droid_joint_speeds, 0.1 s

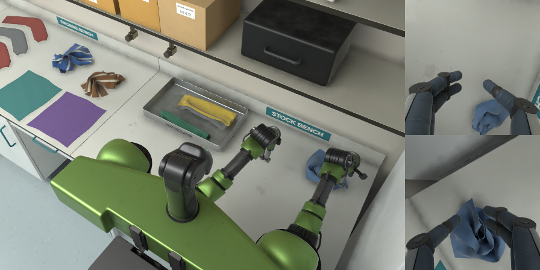R joints -3 35 70 -23 -59 -156, 770 -241 94, 15 -12 -98, -93 31 -18, 36, tips 0 -27 145, 12 26 147, -12 26 147. L joints -17 27 88 -15 -69 -162, 695 69 122, 15 0 -99, 99 3 15, 34, tips 0 26 145, 12 -25 147, -12 -25 147. Torso joints 696. Base. Camera -272 -265 1437, 52 36 -77, 56 -83 -1

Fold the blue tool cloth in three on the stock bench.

[0.00, -0.02, 0.02, -0.03, 0.03, 0.02, 0.71, 0.000, 0.000, 0.000, 0.000, 0.000, 0.000, 0.000, 0.000, 0.000, 0.00, 0.00, 0.00, 0.00, 0.00, 0.00, 0.73, 0.000, 0.000, 0.000, 0.000, 0.000, 0.000, 0.000, 0.000, 0.000, 0.000, 0.000, 0.000, 0.00]
